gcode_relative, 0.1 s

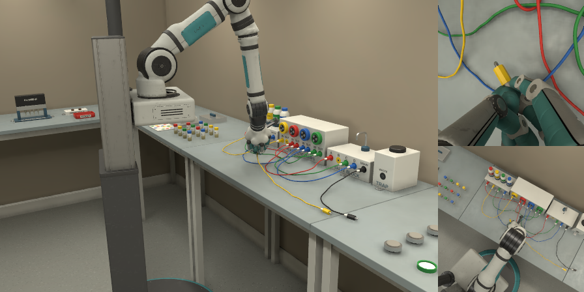R 488 174 54, 18 49 -85, -53 -68 -50, 17, tips 0 30 96, 10 -2 149, -1 -7 133, 7 -11 113, -9 -2 148. Base. Camera -125 -1477 578, 25 93 -27, 96 -27 -3

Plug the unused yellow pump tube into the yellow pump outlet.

G91 G1 X7.8 Y7.6 Z1.4 A-2.2 B0.9 C-1.7 S18.9
